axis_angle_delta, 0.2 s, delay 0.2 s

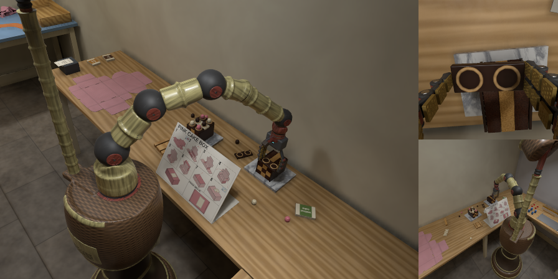R 615 -437 145, -1 0 -100, 29 96 -1, 101. Base. Camera -511 -721 1222, 66 38 -65, 54 -84 7

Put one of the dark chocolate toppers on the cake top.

position: 3.8 1.8 -1.0; rotation: 0.09 -0.19 0.98 2.7; gripper: 9.5
base: 0.0 0.0 0.0
